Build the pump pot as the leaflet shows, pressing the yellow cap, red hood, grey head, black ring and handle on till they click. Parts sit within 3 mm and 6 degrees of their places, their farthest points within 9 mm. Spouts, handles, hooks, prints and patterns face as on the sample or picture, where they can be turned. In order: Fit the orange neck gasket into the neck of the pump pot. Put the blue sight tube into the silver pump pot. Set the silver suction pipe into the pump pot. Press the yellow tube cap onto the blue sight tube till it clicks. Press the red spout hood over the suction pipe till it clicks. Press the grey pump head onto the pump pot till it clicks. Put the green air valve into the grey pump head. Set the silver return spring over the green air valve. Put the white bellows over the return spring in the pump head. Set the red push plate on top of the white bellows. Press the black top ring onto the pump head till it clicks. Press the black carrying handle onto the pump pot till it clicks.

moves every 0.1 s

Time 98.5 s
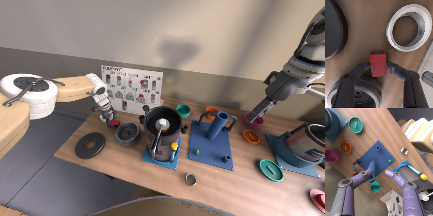C547 R569566303499600500413499450028t500477646i500522647e608488264 L419642351500600500500500600030t500522645i500476646e411545302

Li500542477
Li500543477
hold
hold
L499487498
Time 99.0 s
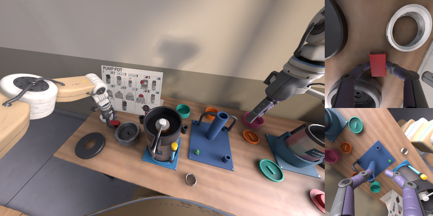C547 R569566303499600500413499450028t500477646i500522647e608488264 L419642351500600500500500600029t500522645i500476646e411545302

L500474498
L503461494500503500500
L507454488499507500500
L512450480499511500500
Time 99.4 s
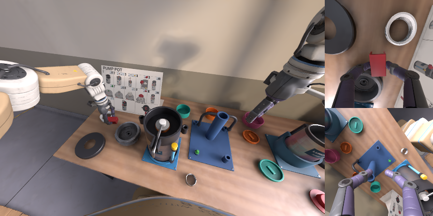C547 R569566303499600500413499450028t500477646i500522647e608488264 L421628349500600501505499600029t500522645i500476646e406535300

L517452473499514500500
L521455468500517500500
L523459465499519500500
L523463466499519500500
